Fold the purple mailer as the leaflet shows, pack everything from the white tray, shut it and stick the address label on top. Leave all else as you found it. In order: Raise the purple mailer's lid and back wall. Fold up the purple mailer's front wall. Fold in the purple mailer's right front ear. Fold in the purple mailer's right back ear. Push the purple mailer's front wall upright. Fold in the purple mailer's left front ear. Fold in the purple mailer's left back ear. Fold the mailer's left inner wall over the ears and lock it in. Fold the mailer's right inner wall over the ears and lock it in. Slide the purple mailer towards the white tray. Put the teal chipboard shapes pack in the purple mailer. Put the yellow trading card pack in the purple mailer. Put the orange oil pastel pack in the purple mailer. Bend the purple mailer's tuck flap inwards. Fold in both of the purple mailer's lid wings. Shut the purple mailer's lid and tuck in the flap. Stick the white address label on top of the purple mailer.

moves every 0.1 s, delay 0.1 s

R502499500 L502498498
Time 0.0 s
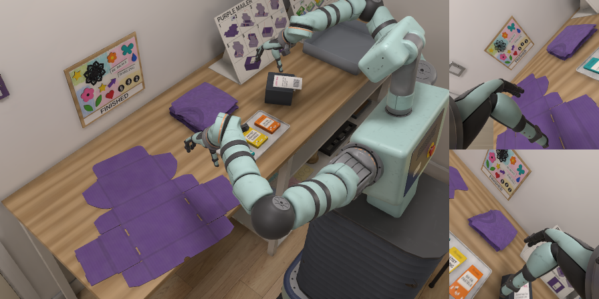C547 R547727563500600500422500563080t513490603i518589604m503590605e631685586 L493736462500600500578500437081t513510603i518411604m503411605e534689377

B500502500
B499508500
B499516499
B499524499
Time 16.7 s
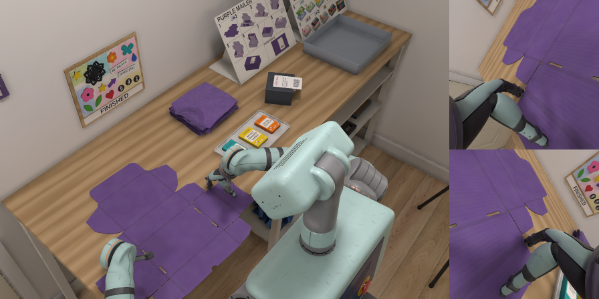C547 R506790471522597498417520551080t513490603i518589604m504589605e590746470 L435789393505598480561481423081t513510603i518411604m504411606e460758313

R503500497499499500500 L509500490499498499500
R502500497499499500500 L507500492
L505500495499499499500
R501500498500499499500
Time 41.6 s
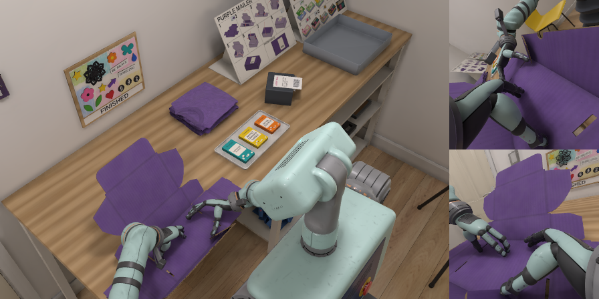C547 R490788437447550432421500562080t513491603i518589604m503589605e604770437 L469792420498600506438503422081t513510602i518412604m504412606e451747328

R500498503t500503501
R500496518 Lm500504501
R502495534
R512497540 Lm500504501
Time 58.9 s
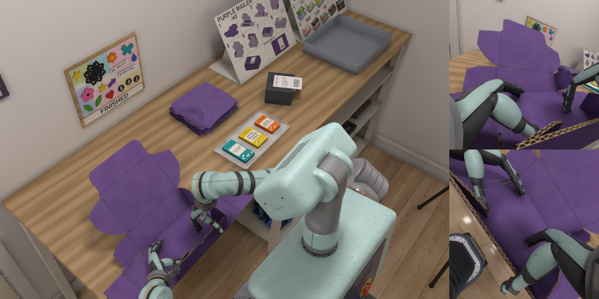C547 R497785430546585476425552540080t513493603i517588605m504589605e562754456 L470788414552550569579500439081t512506604i518412605m504410605e487772299

Rt499501500 Lt501502500
hold
Rt500502500
Rt500502500 Lt501502499
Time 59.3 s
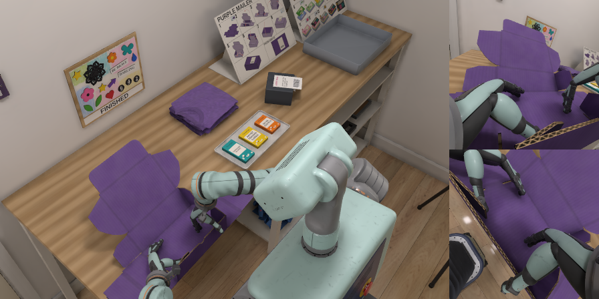C547 R497785430546585476425552540080t513493603i517588605m504589605e562754456 L470788414552550569579501439081t513507604i518412605m504410605e487772299

hold
L489498499
L472496495
L464496486
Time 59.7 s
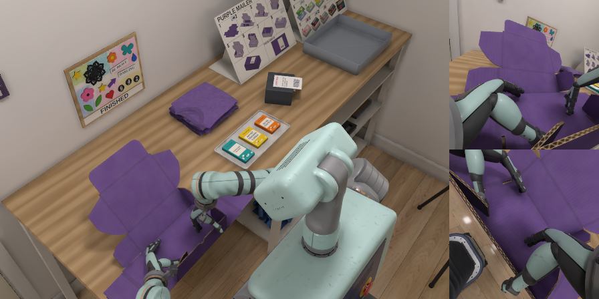C547 R497785430546585476425552540080t513494603i517588605m504589605e562754456 L464788412552550569579501439081t514508603i518412605m504410605e482769298

L467498474t499502500e475480477
L470499466e480478471
Rm502527491 L472500465e482475470
L472500465e485476473
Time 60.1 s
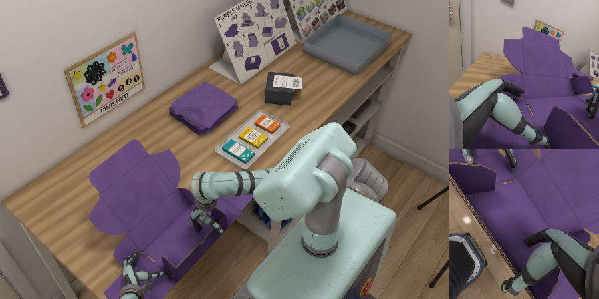C547 R497785430546585476425552540080t513494603i517588605m503588605e562754456 L451787399553550569579501439081t513510603i518412605m504410605e473759287

L471500465e492480477
L472500479
L474501503
L475502519
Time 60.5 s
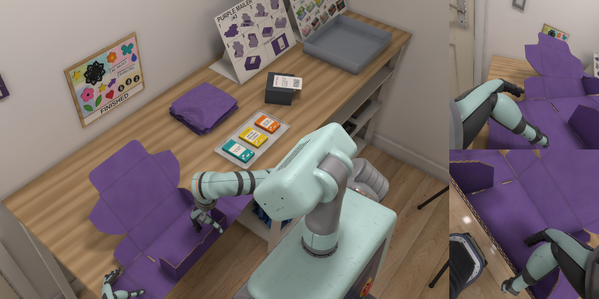C547 R497785430546585476425552541080t513494603i517588605m503589605e562754456 L439787390553550569579501439081t513510603i518412605m504410605e469755283

L475502524
L487502527
L508501532
L522498523
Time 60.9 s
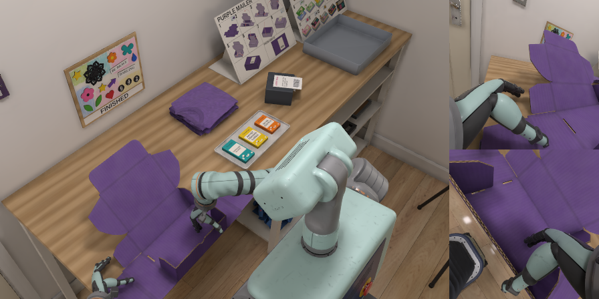C547 R497785430546585476425552540080t513494603i517588605m503588605e562754456 L435788402553550569579500439081t513510603i518412605m504410605e464756294

L526496503
L526495489
L527494487
L527492493
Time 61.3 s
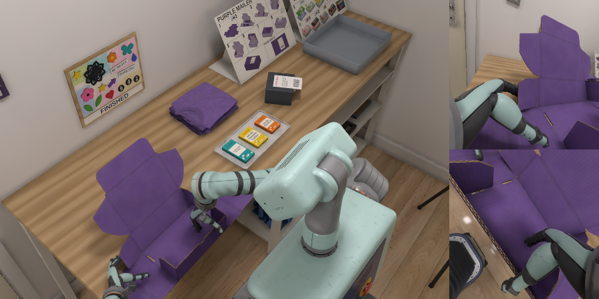C547 R497785430546585476425552540080t513494603i517588605m503588605e562754456 L446786400552550569580501440081t513510603i518411604m504410605e467756288

L528491501
L528492508
L526493514
L523496520
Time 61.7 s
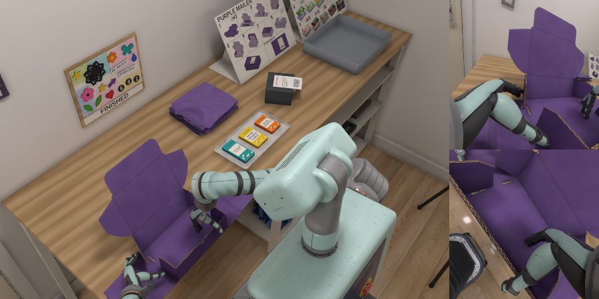C547 R497785430546585476425552540080t513494603i517588605m503588605e562754456 L458783402552550569580500440081t513510603i517411604m504410605e475762288

Rt501500500 L520499524
L515502528
Rm503527490 L509505530t501501500
L503506527t501501500
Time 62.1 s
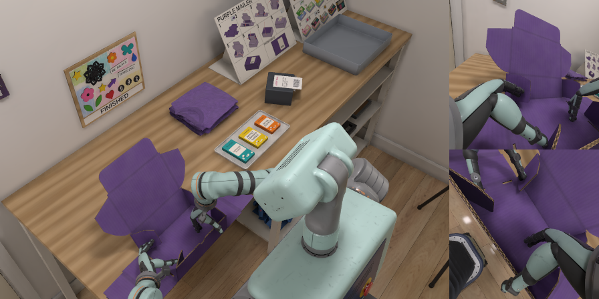C547 R497785430546585476425552540080t514494603i517588605m503588605e562754456 L465784413552550569579500439081t512510603i518412604m504410605e480768299

L497506522
Rt499500500 L495506514
Rm502527491
hold
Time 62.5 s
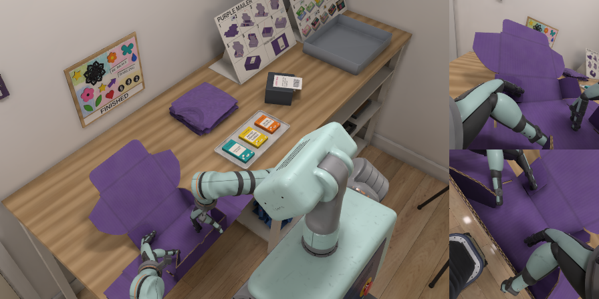C547 R497785430546585476425552540080t514493603i517588605m504589605e562754455 L464786420553550569579501439081t513511603i518412605m504411605e479769305

L499500501m499499501
Rt499501500
Rm502526491
hold
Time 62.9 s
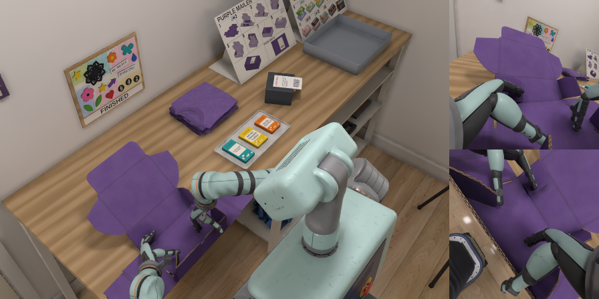C547 R497785430546585476425552540080t514494603i517588605m504589605e562754455 L464786420552550569579501439081t513510603i518412605m504411606e479769305

Lm498499500
Rm502526492 Lt499500500m498499499
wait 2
Lt500501500
hold
